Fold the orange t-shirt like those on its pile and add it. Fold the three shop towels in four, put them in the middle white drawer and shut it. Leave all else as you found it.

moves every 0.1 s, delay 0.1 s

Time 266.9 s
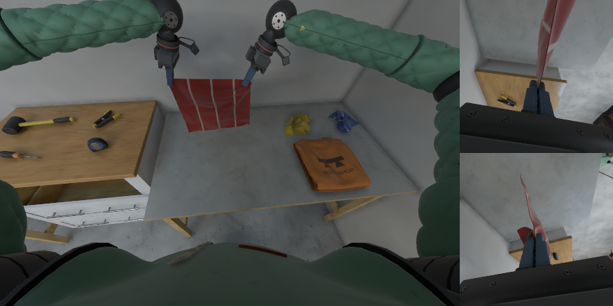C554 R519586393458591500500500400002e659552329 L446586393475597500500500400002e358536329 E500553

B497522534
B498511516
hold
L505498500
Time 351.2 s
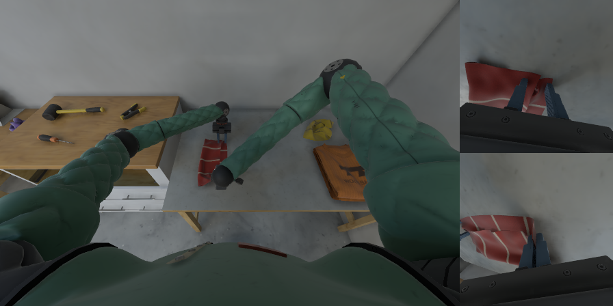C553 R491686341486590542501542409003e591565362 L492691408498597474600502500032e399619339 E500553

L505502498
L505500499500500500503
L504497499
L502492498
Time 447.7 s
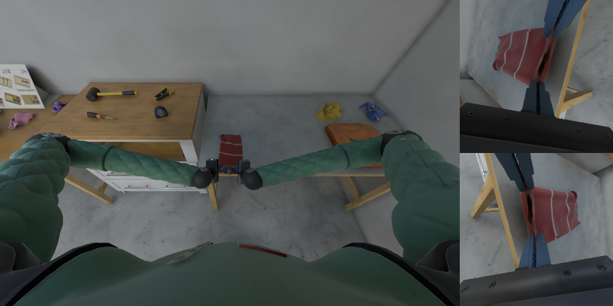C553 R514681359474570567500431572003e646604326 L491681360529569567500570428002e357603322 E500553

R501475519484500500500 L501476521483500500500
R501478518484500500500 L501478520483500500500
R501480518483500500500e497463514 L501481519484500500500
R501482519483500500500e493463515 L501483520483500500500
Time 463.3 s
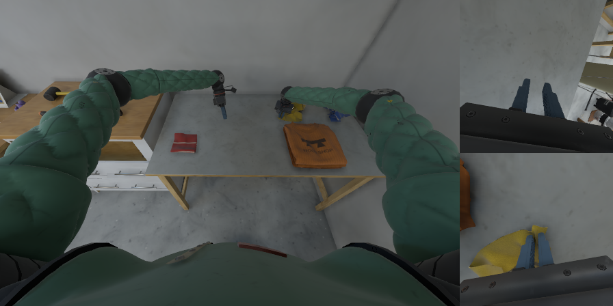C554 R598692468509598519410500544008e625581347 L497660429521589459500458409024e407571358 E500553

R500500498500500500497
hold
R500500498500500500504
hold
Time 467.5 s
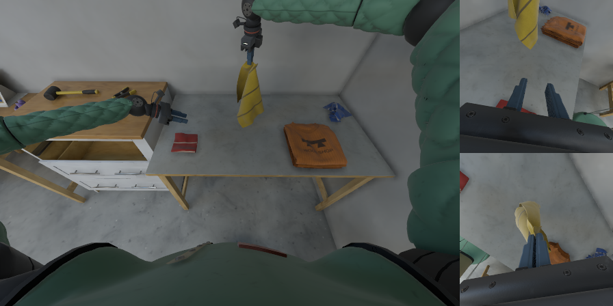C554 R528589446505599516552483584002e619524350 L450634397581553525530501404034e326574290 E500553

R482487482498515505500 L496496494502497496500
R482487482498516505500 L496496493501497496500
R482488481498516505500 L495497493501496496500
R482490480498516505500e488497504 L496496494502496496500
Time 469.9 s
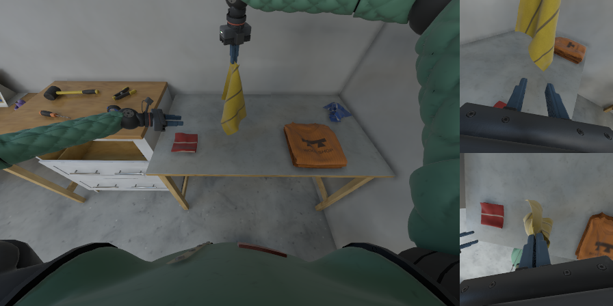C553 R509580427496599509591500542002e617518350 L446632392584538538541500409034e321579277 E500553

hold
hold
hold
hold
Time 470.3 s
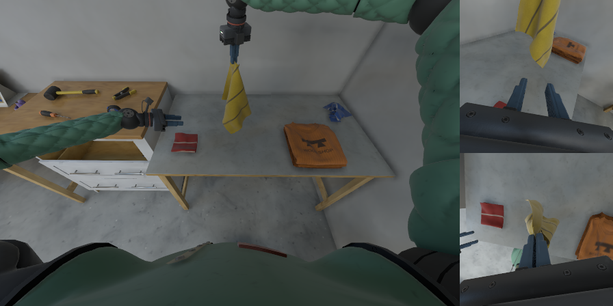C553 R509580427496599509591500542002e617518350 L446632392584538538541500409034e321579277 E500553

hold
hold
hold
hold
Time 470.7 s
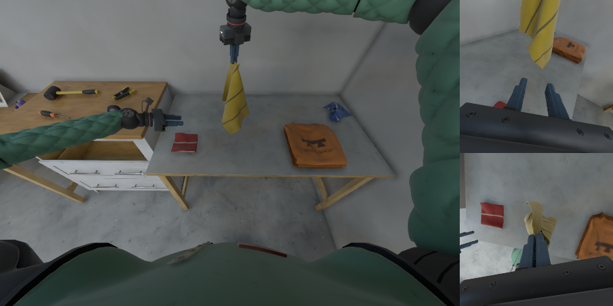C553 R509580427496599509591500542002e617518350 L446632392584538538541500409034e321579277 E500553

hold
hold
hold
hold
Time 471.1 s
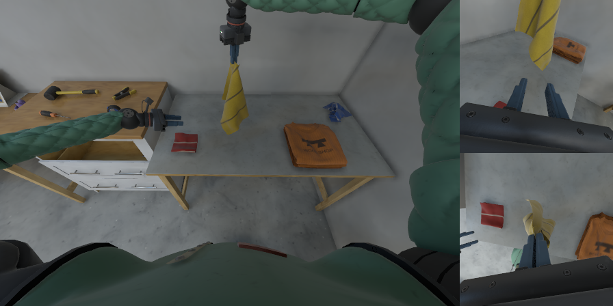C553 R509580427496599509591500542002e617518350 L446632392584538538541500409034e321579277 E500553

hold
hold
hold
hold
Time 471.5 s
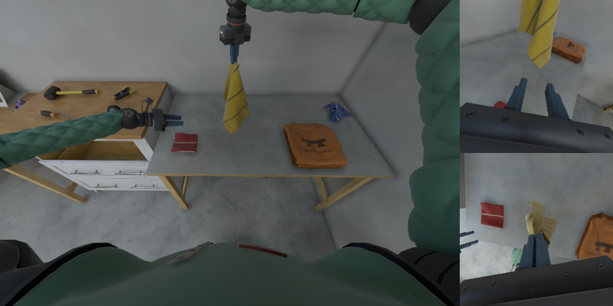C553 R509580427496599509591500542002e617518350 L446632392584538538541500409034e321579277 E500553

hold
hold
hold
hold
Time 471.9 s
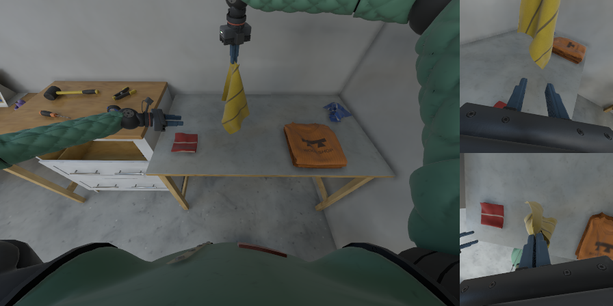C553 R509580427496599509591500542002e617518350 L446632392584538538541500409034e321579277 E500553

hold
hold
hold
hold
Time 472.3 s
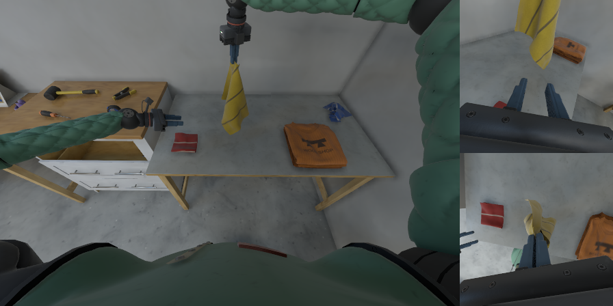C553 R509580427496599509591500542002e617518350 L446632392584538538541500409034e321579277 E500553

hold
hold
hold
hold
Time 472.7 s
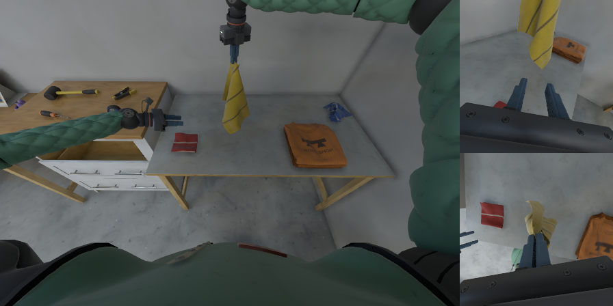C553 R509580427496599509591500542002e617518350 L446632392584538538541500409034e321579277 E500553

hold
hold
hold
hold
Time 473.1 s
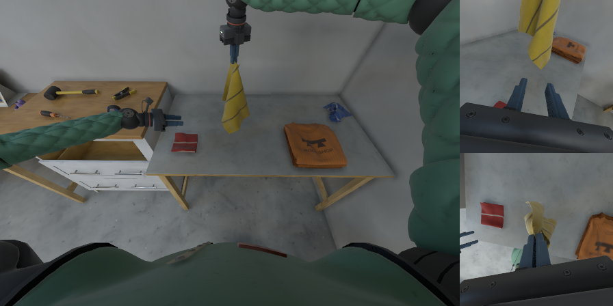C553 R509580427496599509591500542002e617518350 L446632392584538538541500409034e321579277 E500553

hold
hold
hold
hold
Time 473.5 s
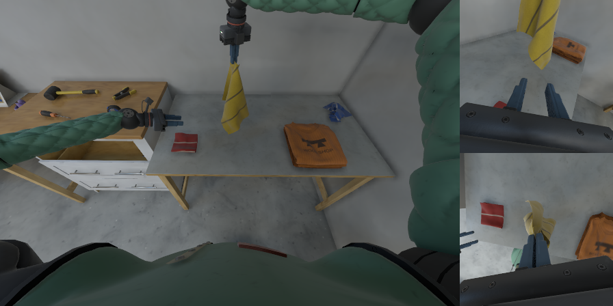C553 R509580427496599509591500542002e617518350 L446632392584538538541500409034e321579277 E500553

hold
hold
hold
hold
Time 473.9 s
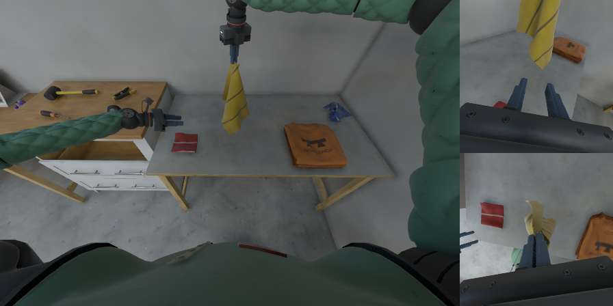C553 R509580427496599509591500542002e617518350 L446632392584538538541500409034e321579277 E500553

hold
hold
hold
hold
L507491518501502499500
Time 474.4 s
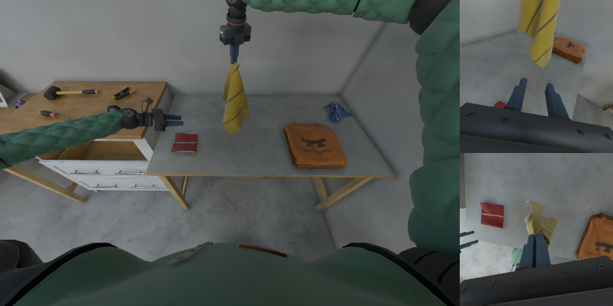C553 R509580427496599509591500542002e617518350 L446632392584538538541500409034e321579277 E500553

L514485537501505498500e520516538
L519485544501507497500e525517545
L519486542501507497500
L521489537501507498500
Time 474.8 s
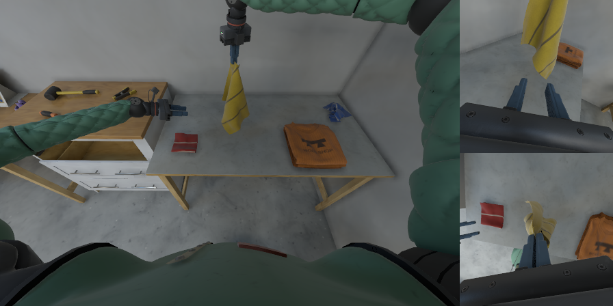C553 R509580427496599509591500542002e617518350 L451628407588534532534500406034e327583288 E500553

L524489534501507498500
L525492531501506497500e532517541
L526493529501506497500e535523538
L528496526501506498500e538529535
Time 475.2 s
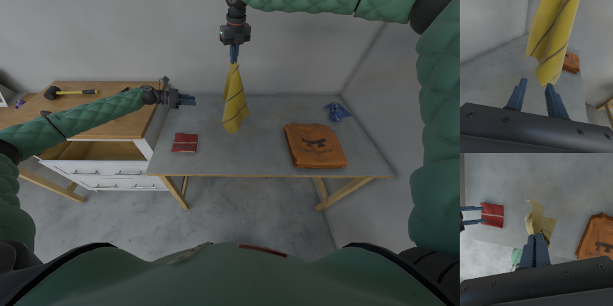C554 R509580426496599509591500542002e617518349 L461624422593530522524499403034e338589304 E500553

L529499524501506498500e539524535
L531501522501505498500e539519534
L535503520501505498500e541517534
L538506517501504498500
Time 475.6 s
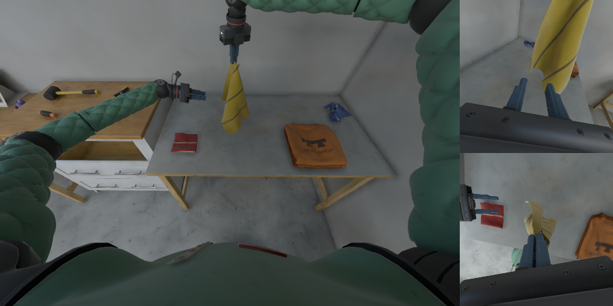C554 R509580426496599509591500542002e616518349 L474625433595527514514500401034e351598317 E500553

L538508514501504498500e544527525
L525506507e533524516
hold
hold
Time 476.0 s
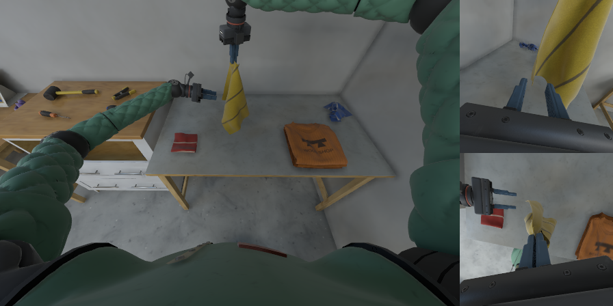C554 R508580426496599509591500542002e616517349 L486628438596525509509500400034e364606325 E500553

hold
L501498499
hold
hold
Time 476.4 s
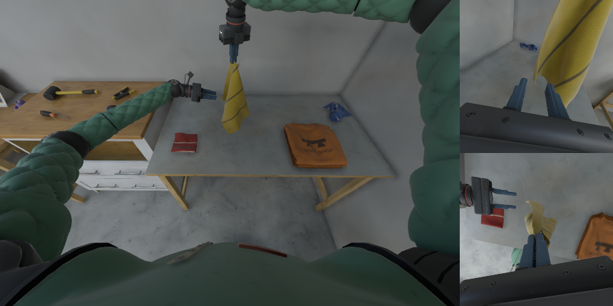C554 R508579426496599509591500542002e616517349 L486628438596524510510500400034e365606325 E500553

hold
hold
hold
hold
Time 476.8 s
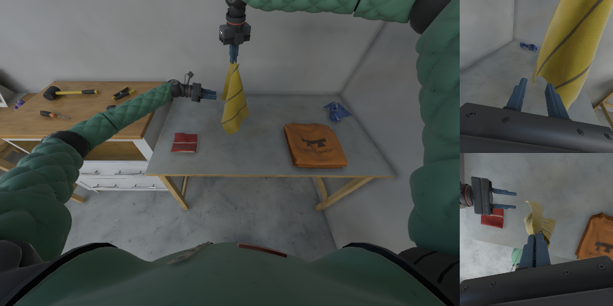C554 R508580426496599509591500542002e616518349 L486628438596525510510500400034e365606325 E500553

hold
hold
hold
hold
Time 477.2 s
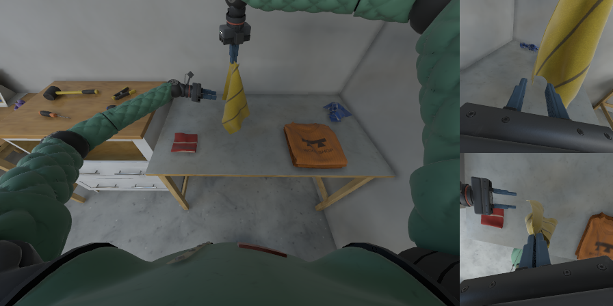C554 R508580426496599509591500542002e616518349 L486628438596525510510500400034e365606325 E500553

hold
hold
hold
hold
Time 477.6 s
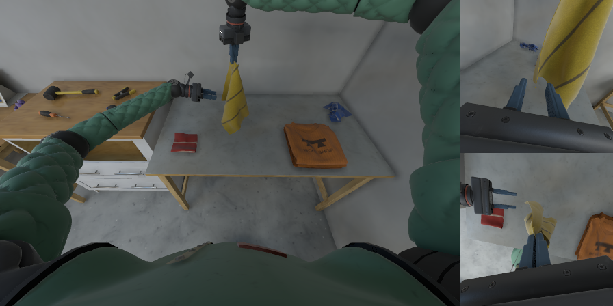C554 R508580426496599509591500542002e616518349 L486628438596525510510500400034e365606325 E500553

hold
hold
hold
hold
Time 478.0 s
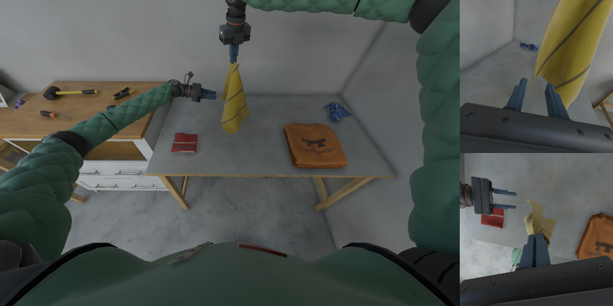C554 R508580426496599509591500542002e616518349 L486628438596525510510500400034e365606325 E500553

hold
L516501500
L530504501
L534506502e529508517
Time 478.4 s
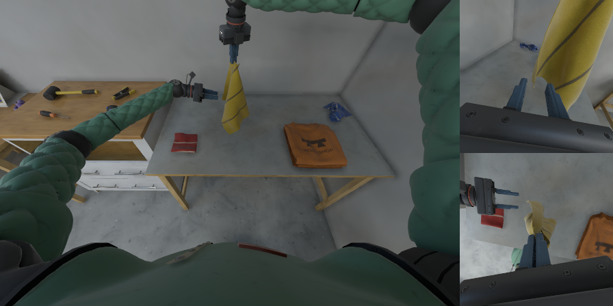C554 R508579426496599509591500542002e616518349 L490628439597524509510500400034e366606326 E500553

L528505502500500500500e525506514
L521502501e521505512
L513501499
L506499499
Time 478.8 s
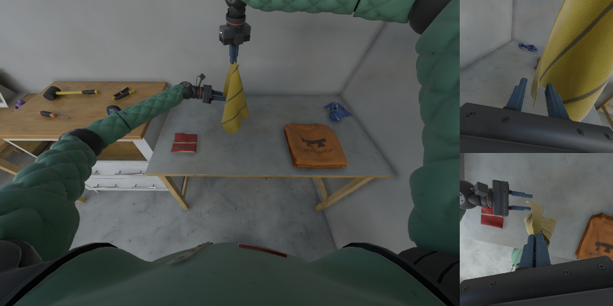C554 R508580426496599509591500542002e616518349 L500631440597524509509500400034e373608330 E500553

hold
hold
L501498499500500500489
hold
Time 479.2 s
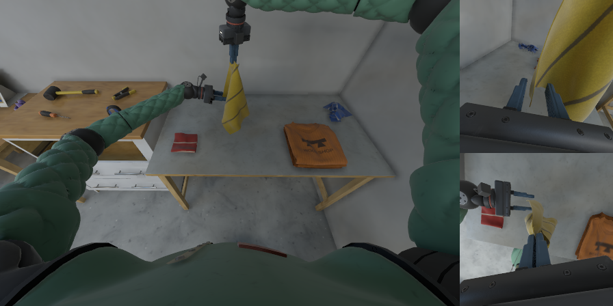C554 R508580426496599509591500542002e616517349 L501631440597524509510500400034e374608331 E500553

hold
hold
L501498499500500500488
hold
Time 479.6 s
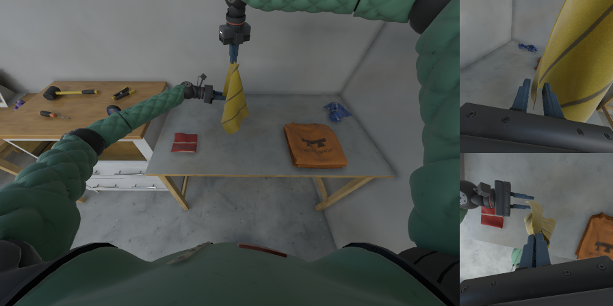C554 R508580426496599509591500542002e616518349 L501631440597524509509500400013e374608331 E500553

hold
hold
L501499498500500500489
hold
